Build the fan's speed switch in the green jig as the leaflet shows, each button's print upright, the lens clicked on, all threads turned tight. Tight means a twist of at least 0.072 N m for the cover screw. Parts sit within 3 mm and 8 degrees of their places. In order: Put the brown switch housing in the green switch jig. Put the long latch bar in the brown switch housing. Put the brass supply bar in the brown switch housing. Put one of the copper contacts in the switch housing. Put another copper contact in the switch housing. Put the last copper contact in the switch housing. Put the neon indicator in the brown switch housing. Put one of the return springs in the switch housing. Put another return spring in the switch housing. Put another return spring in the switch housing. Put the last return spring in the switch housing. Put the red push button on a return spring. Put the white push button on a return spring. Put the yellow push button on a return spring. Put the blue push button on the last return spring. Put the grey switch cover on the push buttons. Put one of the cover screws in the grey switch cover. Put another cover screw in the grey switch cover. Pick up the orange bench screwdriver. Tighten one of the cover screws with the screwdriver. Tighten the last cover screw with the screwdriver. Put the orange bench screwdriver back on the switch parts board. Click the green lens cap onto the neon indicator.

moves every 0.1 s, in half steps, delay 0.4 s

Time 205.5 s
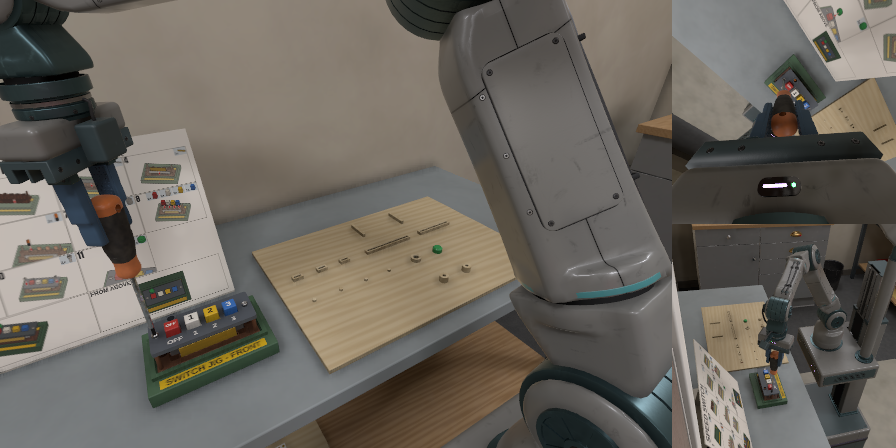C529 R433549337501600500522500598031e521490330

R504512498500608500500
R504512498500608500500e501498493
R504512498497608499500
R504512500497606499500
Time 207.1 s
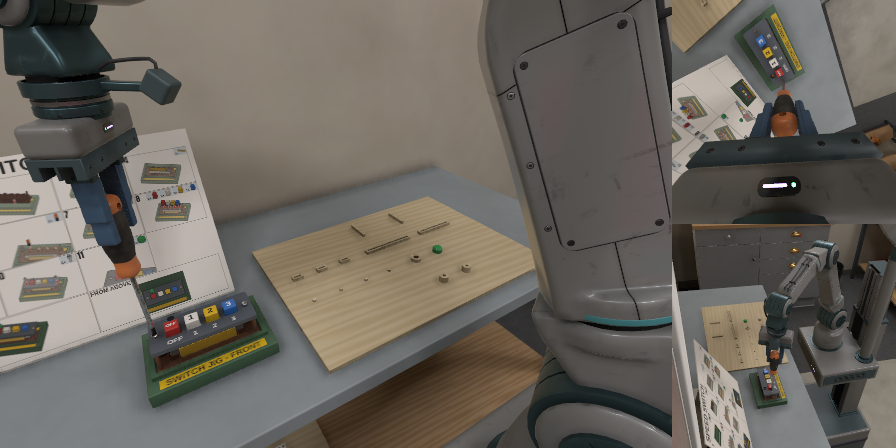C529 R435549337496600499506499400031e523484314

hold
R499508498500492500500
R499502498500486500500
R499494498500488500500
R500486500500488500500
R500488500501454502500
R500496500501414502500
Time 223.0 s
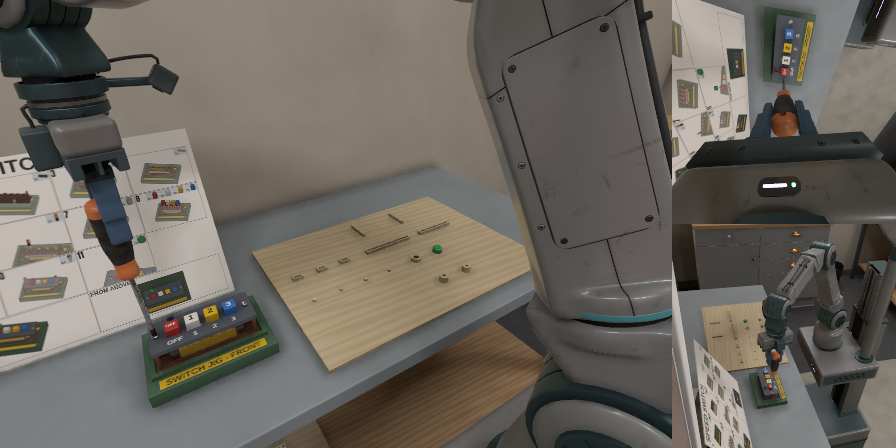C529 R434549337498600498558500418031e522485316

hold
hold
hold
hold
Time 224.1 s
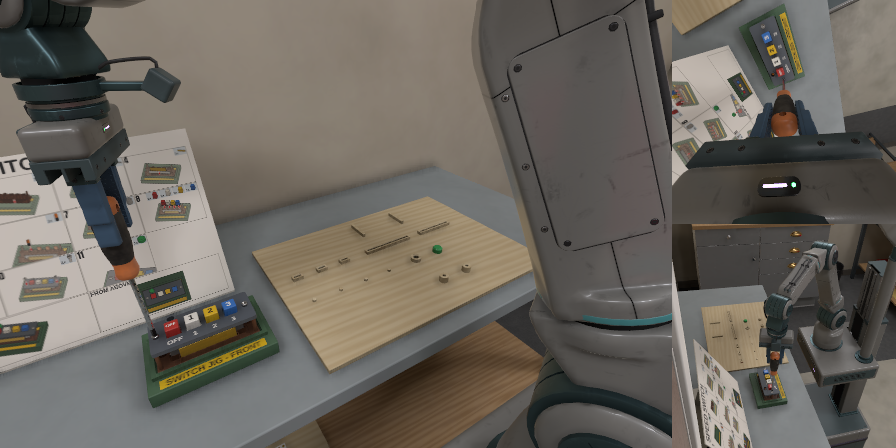C529 R435549337497600499524500403031e522484315

R499502503500394500500
R500502500500392500500
R499502498498390501500
R497502499498390501500
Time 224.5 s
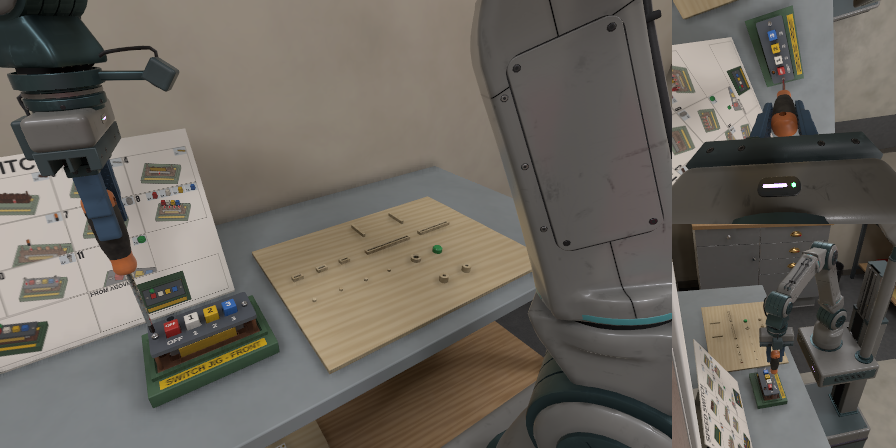C529 R434547337498600498542500409031e522485315

R497500499500390500500e490512532
R498500496500390500500
R498502496500390500500
R499502494500388500500
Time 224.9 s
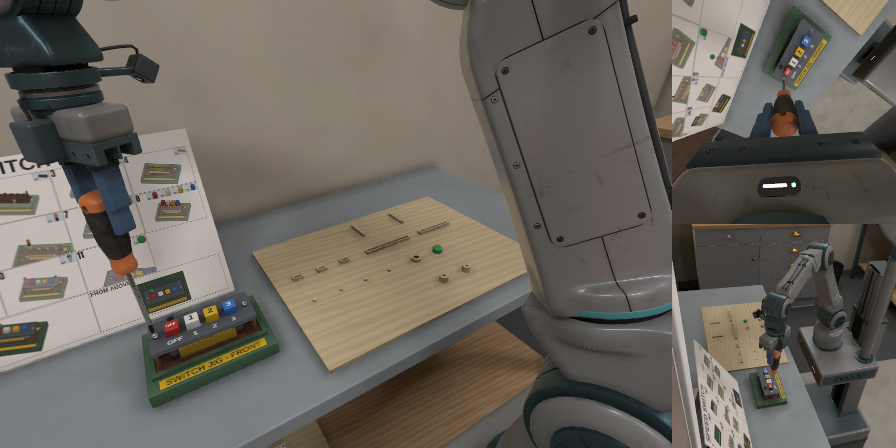C529 R434547337499600497595500467031e521486319

R499500494500388500500
R500500496500390500500e493514530
R502502495500390500500
R502502495500390500500
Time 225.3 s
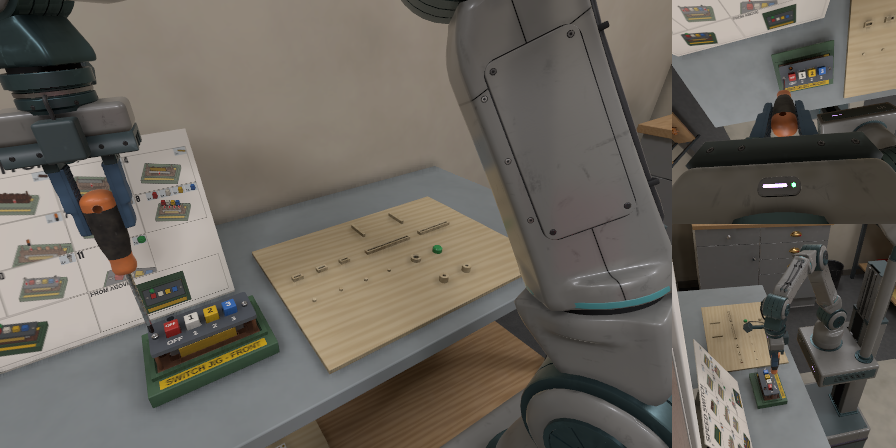C529 R433547337501600498588500547031e520487324

R503500494500390500500
R503502494499390498500
R504502495499390498500e500518534
R504502495500390500500
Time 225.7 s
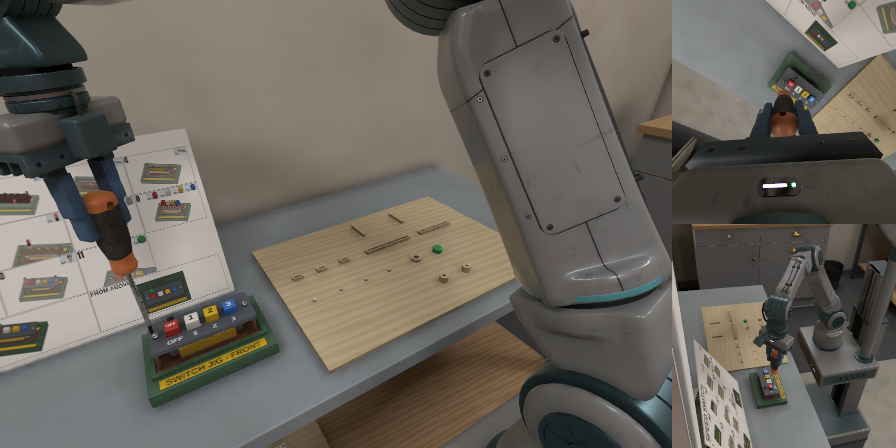C529 R433548336502600500524500597031e520489328

R505500497500390500500
R504500495500388500500e502518539
R505502497500388500500
R506502499500390500500
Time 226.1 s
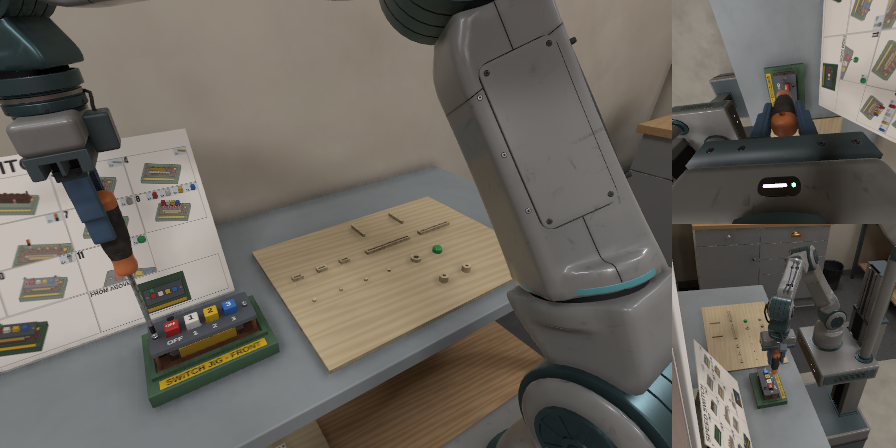C529 R433548335502600502445500584031e521491333

R506500499500390500500
R504502500500390500500e498534548
R504502500499390498500
R505500502499390498500
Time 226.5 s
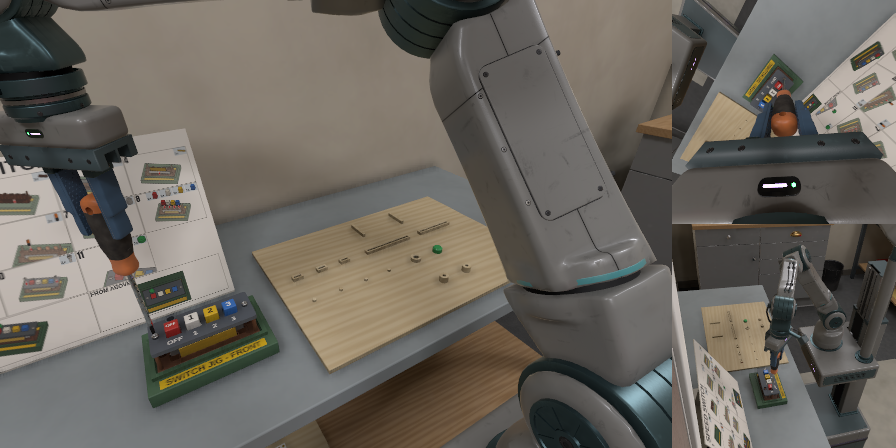C529 R434548335500600503401500516031e523494340

R503500501500390500500
R503502501498390501500e487544545
R501502502500390500500
R501502502500396500500
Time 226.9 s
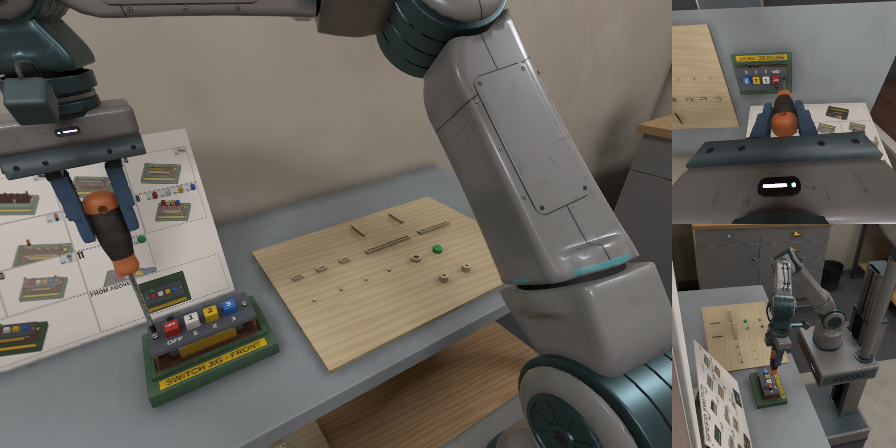C529 R435548336498600502421500438031e523499349

R502500499500434500500
hold
hold
R501500497500500500500
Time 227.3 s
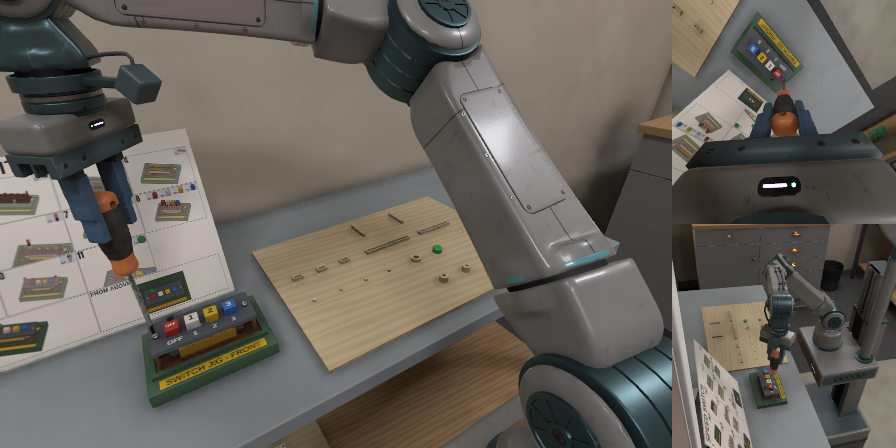C529 R435548336497600500482499402031e521507357

hold
R502502499
R504506498
R503510496
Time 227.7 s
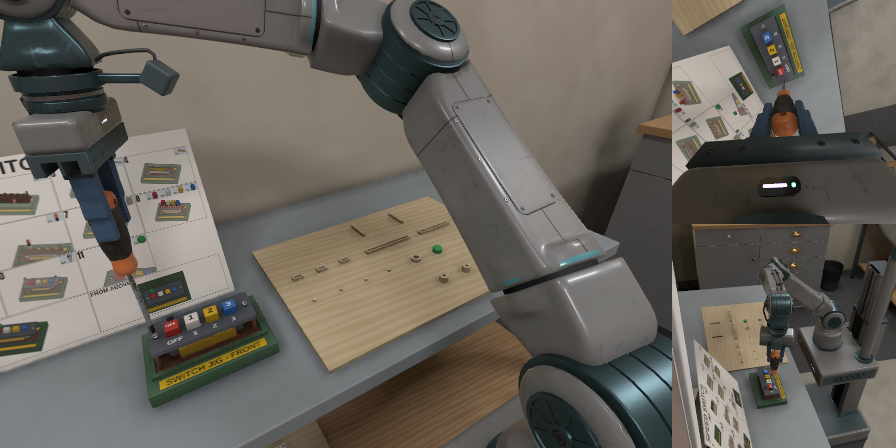C529 R435548337497600499521500402031e520510359

R503512496
R503514496500508500500e497510508
R503512496500546500500e501496497
R502510495500586500500e506478481
R500510496500606500500
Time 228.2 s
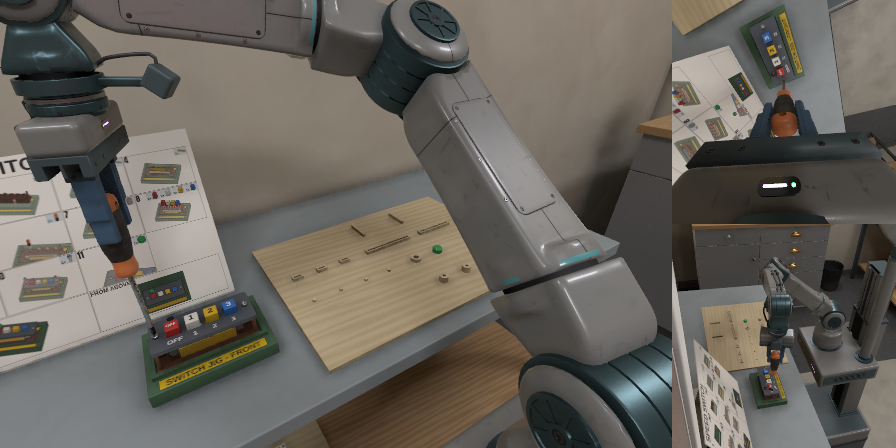C529 R435549336497600499521499402031e520510359

R500510496500612500500
R500510496499612498500
R499510494499612498500e498474465
R497510495499612498500e494478467
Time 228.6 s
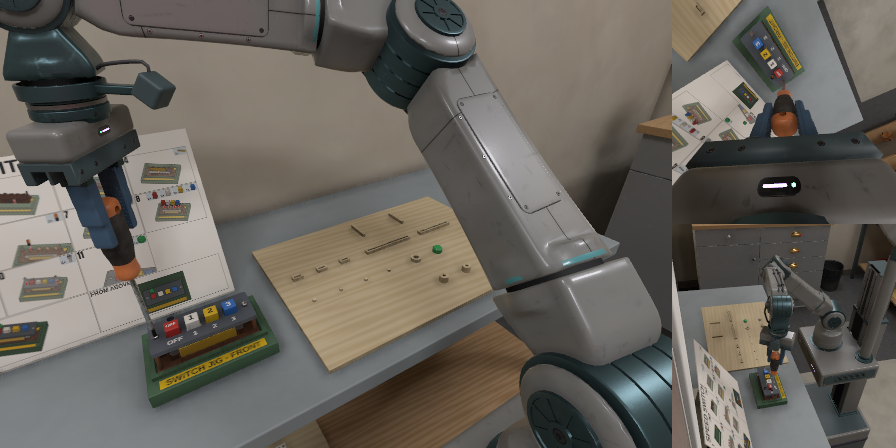C529 R435550336496600500489500401031e522507358

R498510496499612498500e493478465
R498510496499612498500e491480464
R498510496500612500500e490486467
R499510498499612498500e487490471
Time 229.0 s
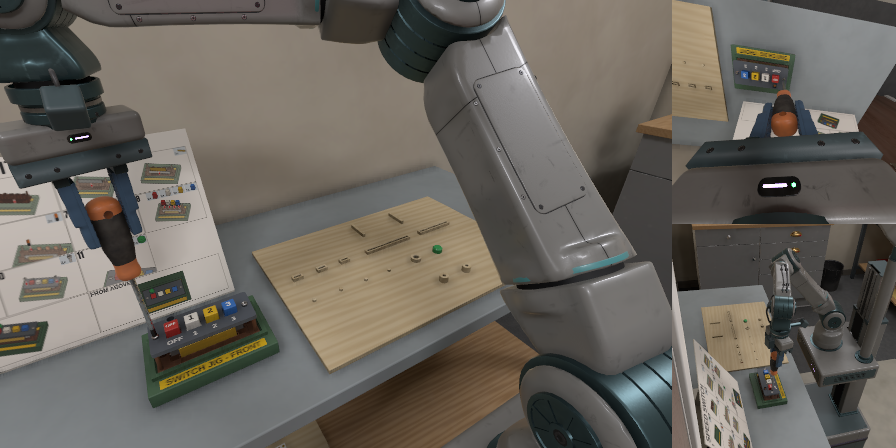C529 R435550335497600502426499433031e524499349

R497510499499612498500e486492473
R499510498499612498500e486492478
R500510500500612500500e487494480
R500510500497612499500
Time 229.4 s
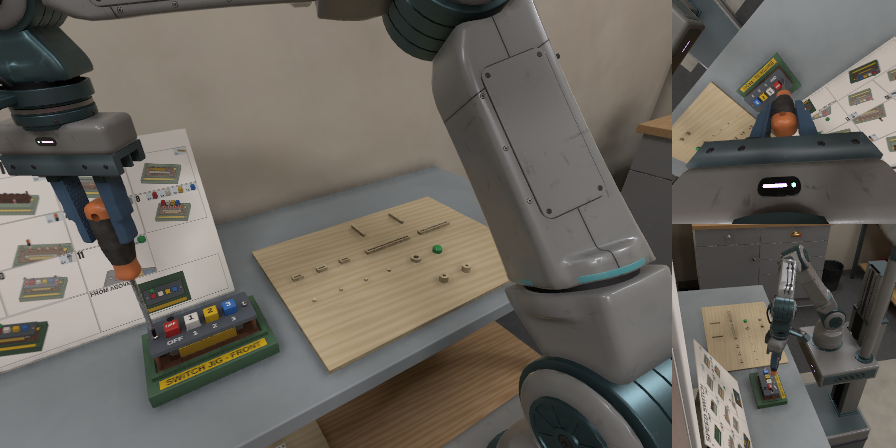C529 R434550335499600503402498519031e523494340

R500510500497612499500
R500510500499612498500
R500510500500612500500
R503510501498612501500
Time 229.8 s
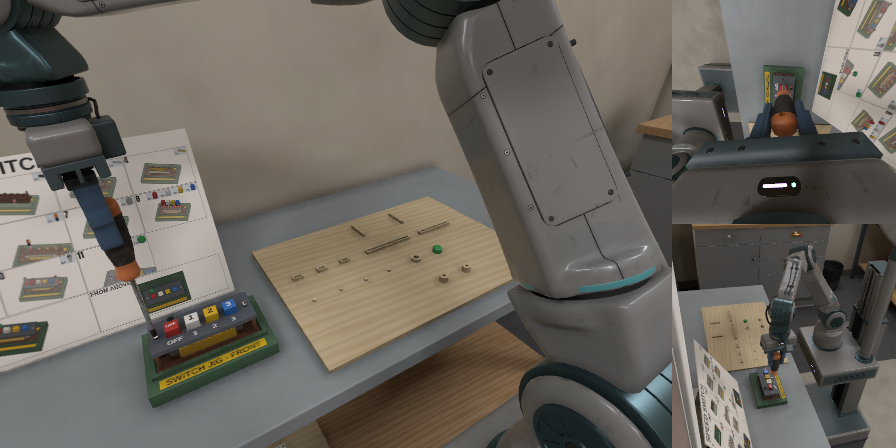C529 R433550335501600503448498585031e522491333

R503508501498612501500
R503508501498612501500e495500494
R502508499500612500500
R504508498498612501500
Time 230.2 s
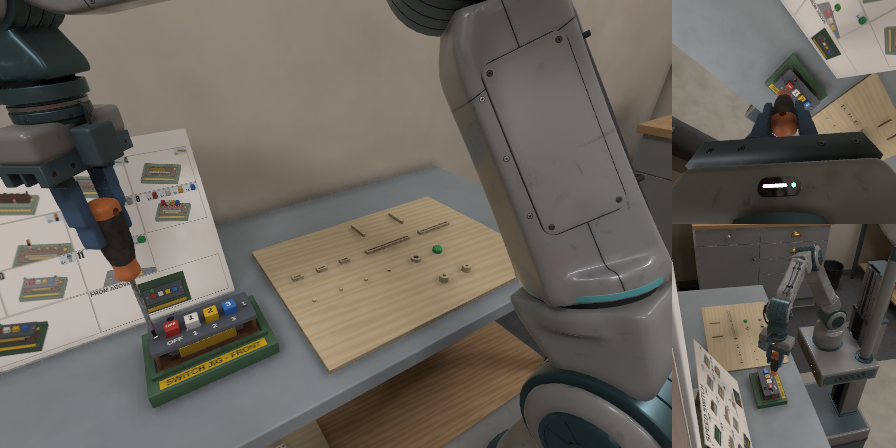C529 R433550336502600501528499596031e520489327

R504508498500612500500
R504508498500612500500
R505508497500612500500
R505508497500612500500
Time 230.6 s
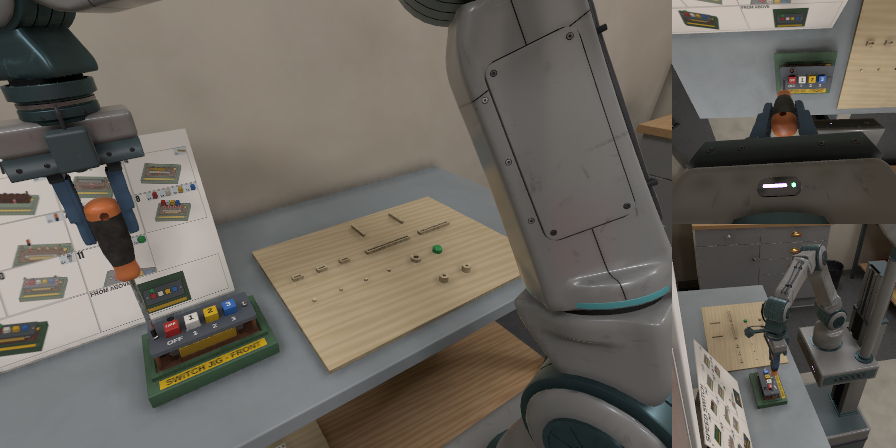C529 R433550337501600499584500554031e521487324

R504508495500610500500
R503508494500610500500
R503508494500604500500
R503508496500566500500
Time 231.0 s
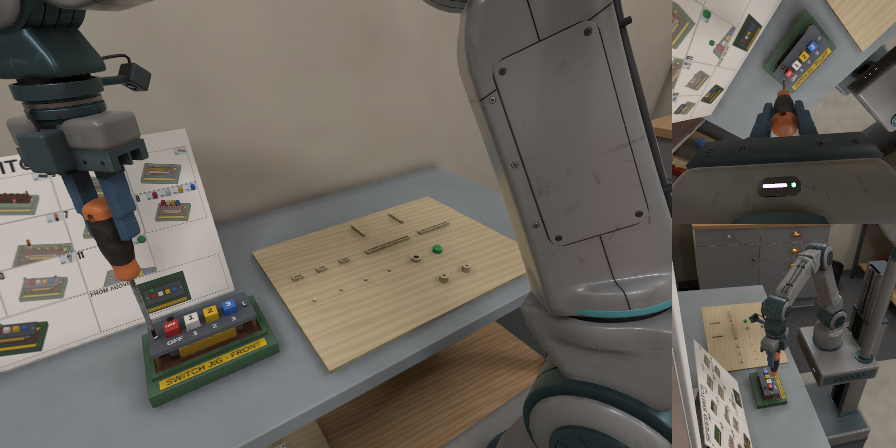C529 R434550337499600498593500464031e521486319

R501508497500526500500
hold
hold
hold
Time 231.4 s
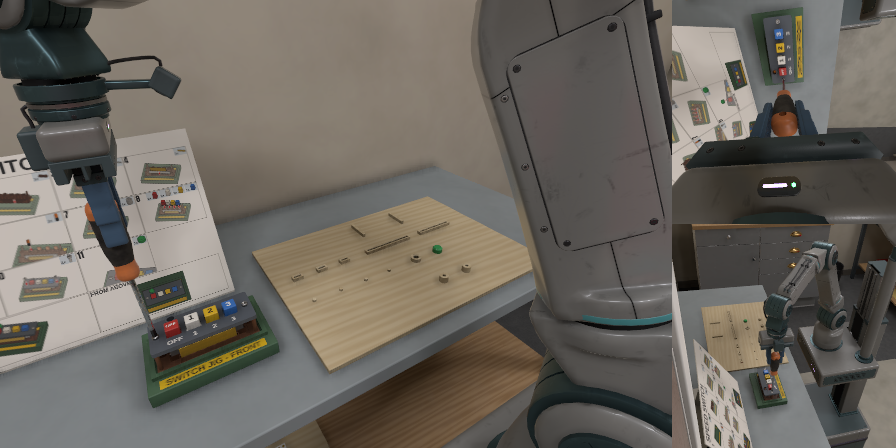C529 R435550337497600499540500408031e522484314

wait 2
R502504499500492500500
R502500499500486500500
R502494499500488500500
R501486497500488500500
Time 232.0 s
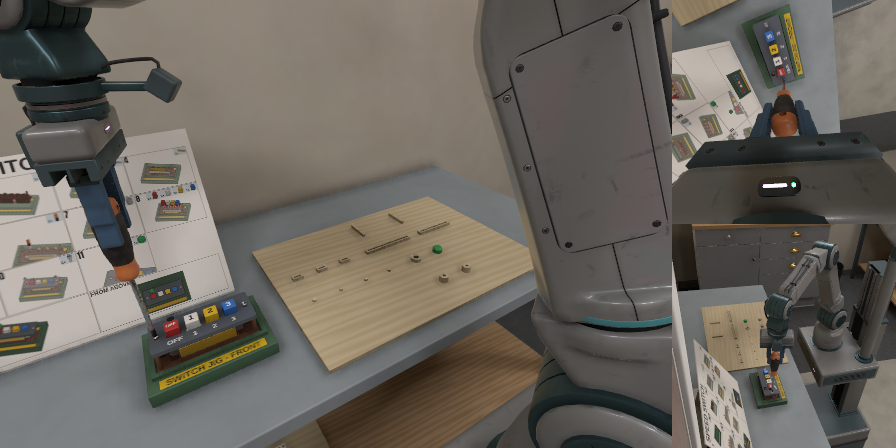C529 R435550336497600499529500404031e522484314

R499488498500458500500e494506519
R500496500500420500500e493508526
R499502503500402500500
R499500498500398500500
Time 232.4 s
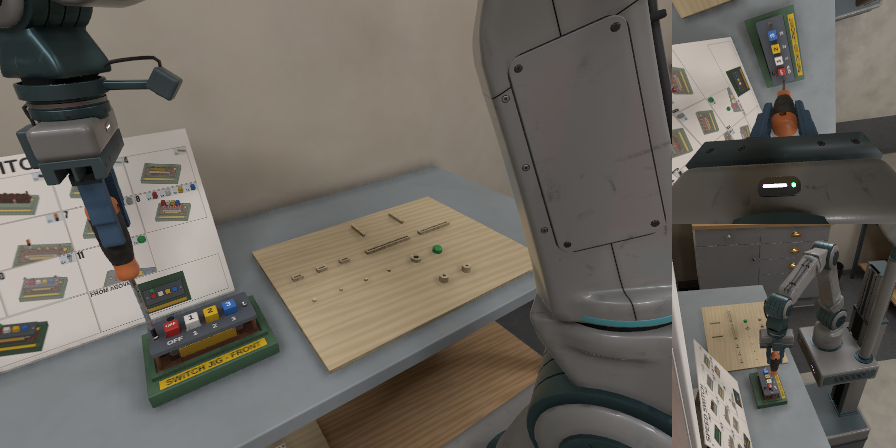C529 R435549337497600499535500407031e523484314

R499500498500398500500
R497502499500398500500
R497502499500398500500
R498500496500398500500
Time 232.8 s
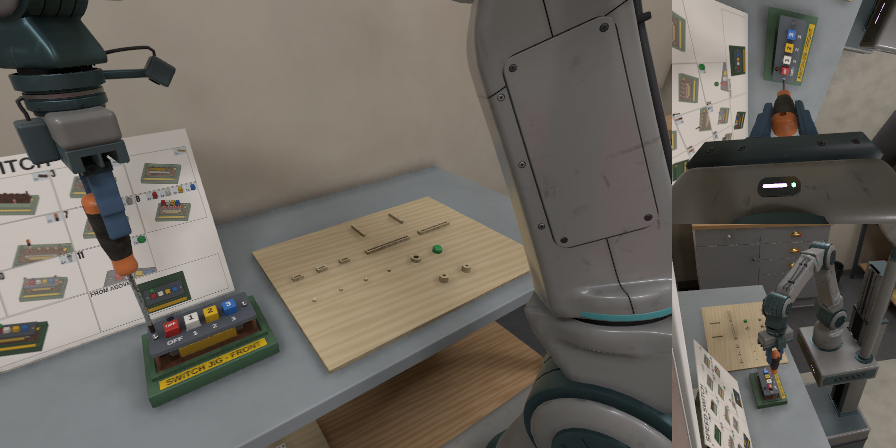C529 R434548337498600498576500435031e522485317

R500500496500398500500e491512530
R500502496500398500500
R500502496500398500500
R499502494500396500500
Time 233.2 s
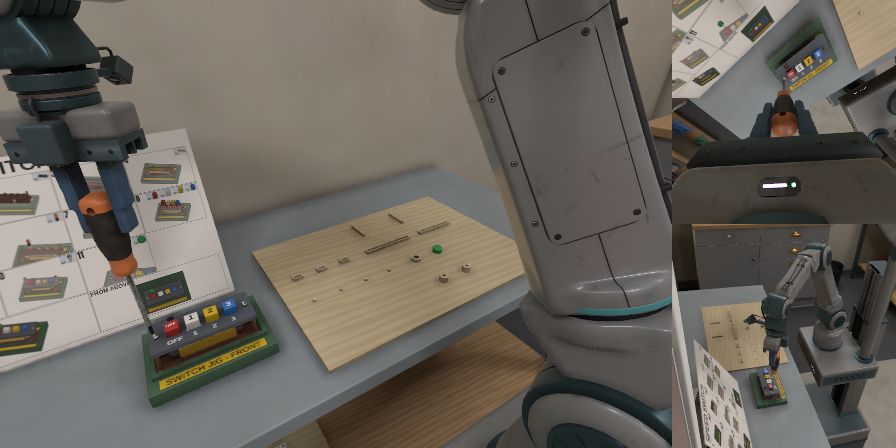C529 R433548337500600498600500506031e521486320

R500500496502396499500
R502500495502398499500
R502502495499398498500e496514531
R502502495499404498500
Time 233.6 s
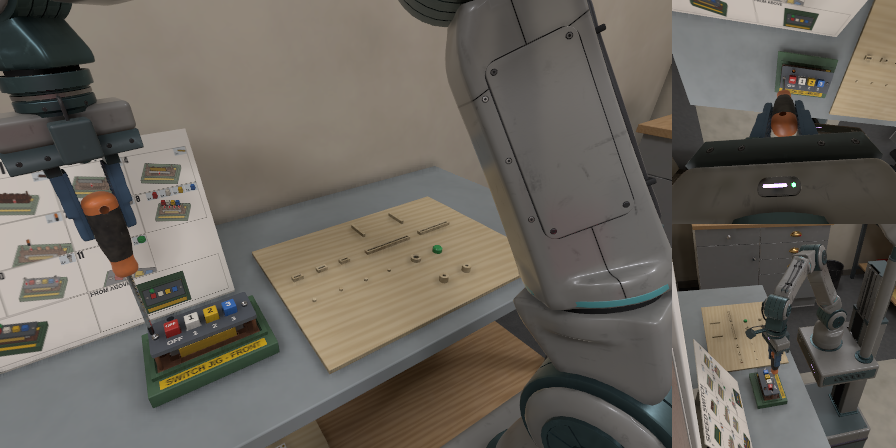C529 R433548336501600498568500573031e521488325

R504502498500440500500
R503500496
hold
R502500499500500500500
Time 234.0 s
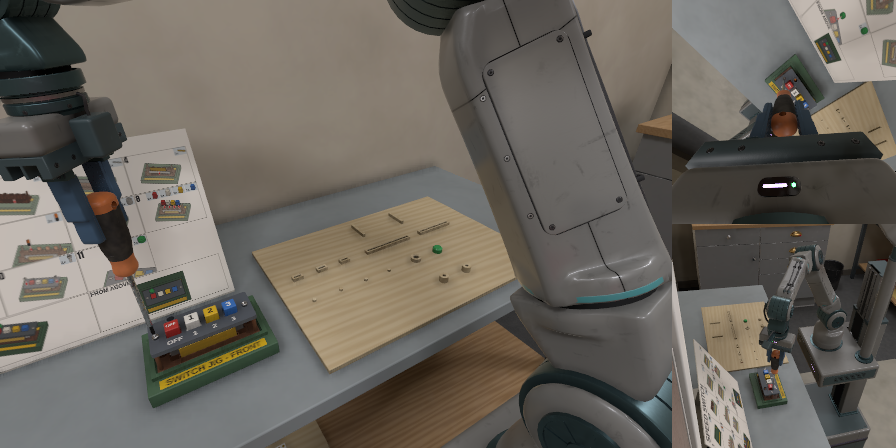C529 R433548336502600501497499600031e521489329

hold
hold
R501506497
R501512497501500502500
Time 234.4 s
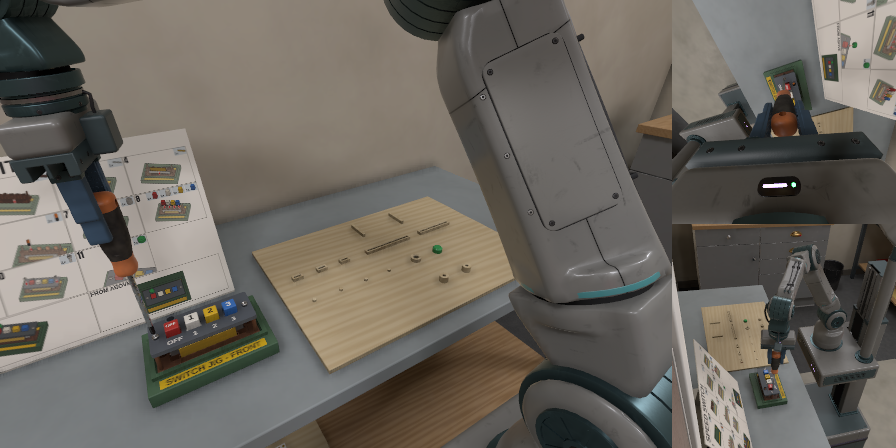C529 R433548335502600501471499596031e521490330

R504516498
R504516498501506502500
R502512499500540500500
R498512501497576499500
